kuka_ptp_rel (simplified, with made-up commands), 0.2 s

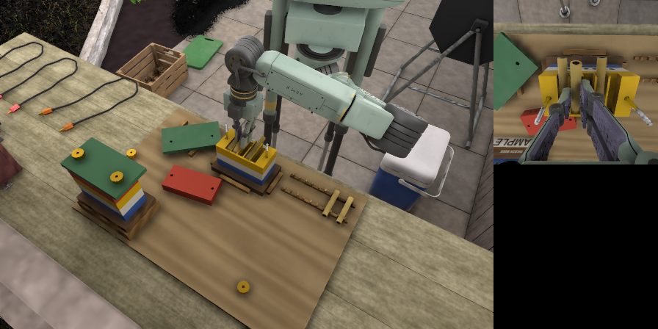R joints -37 105 57 133 59 102 96, 474 -165 135, 6 -2 -100, 33 94 0, 13. Torso joints 616. Base. Camera 1076 -22 824, -59 -13 -80, -21 98 0

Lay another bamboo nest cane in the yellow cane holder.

PTP_REL {A1 -0.03, A2 -0.24, A3 0.08, A4 -0.22, A5 -0.22, A6 0.02, A7 0.19}
GRIP(27.7)
